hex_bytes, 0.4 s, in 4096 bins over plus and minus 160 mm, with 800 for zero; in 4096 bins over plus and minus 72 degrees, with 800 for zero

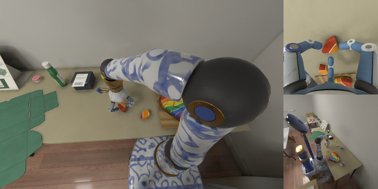R -110 501 292, 0 100 -1, 60 0 80, 47, tips 0 -32 132, 27 16 133, -27 16 133. Base. Camera 535, 0 81 59, 100 0 0

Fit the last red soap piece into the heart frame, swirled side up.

8007FF88E7FA802802BCB80083E8007D07DA8018377DD801800800800
